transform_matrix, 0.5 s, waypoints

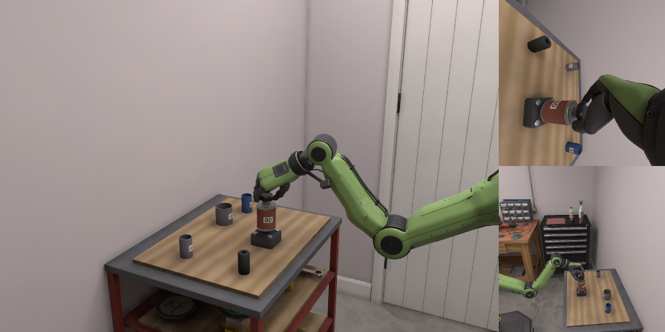R 695 -230 150, 36 -52 -77, 83 56 2, 21, tips 15 22 124, 15 74 126, 6 43 74, -10 40 66. Base. Camera 362 970 647, 29 -91 -31, -95 -30 -1
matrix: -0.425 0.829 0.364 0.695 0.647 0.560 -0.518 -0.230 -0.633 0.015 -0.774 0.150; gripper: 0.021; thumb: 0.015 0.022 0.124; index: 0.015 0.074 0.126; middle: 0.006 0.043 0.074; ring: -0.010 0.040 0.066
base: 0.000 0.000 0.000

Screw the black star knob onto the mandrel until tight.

matrix: 0.058 0.998 0.007 0.697 0.994 -0.057 -0.097 -0.232 -0.096 0.013 -0.995 0.151; gripper: 0.005; thumb: 0.016 0.044 0.118; index: 0.018 0.052 0.120; middle: 0.006 0.043 0.069; ring: -0.010 0.040 0.060
